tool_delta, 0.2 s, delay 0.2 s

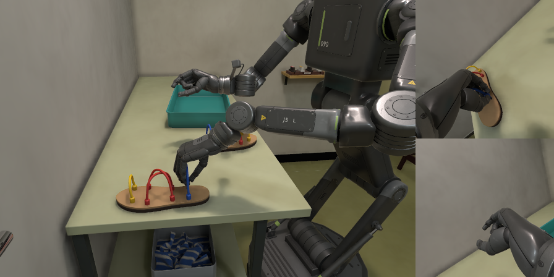R -95 235 883, -84 36 -41, -54 -47 70, 15, tips 15 25 125, 15 68 125, 6 43 74, -10 40 66, -22 39 59. L -47 404 619, -16 99 -1, 99 16 -3, 0, tips 15 -41 123, 22 -59 126, 3 -54 125, -12 -49 121, -27 -51 110. Base. Camera 454, 0 42 91, 100 -1 0

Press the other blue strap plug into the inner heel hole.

R500500500t500500500i500500500m500500500r500500500l500499499 L498501505500500500499t502483493i498514495m501506497r500500500l500500500 B500500500
